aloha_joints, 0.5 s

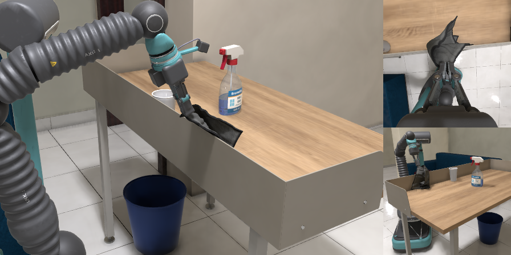R joints -27 -21 94 3 85 -7, 348 158 934, 32 21 -92, 56 -83 0, 4. Torso joints 134. Camera 462 -866 1322, -9 92 -39, 99 10 1
[-0.470, -0.373, 1.639, 0.046, 1.486, -0.115, 0.04, 0.134]

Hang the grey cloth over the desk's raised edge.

[-0.477, -0.431, 1.921, 0.041, 1.272, -0.111, 0.00, 0.134]
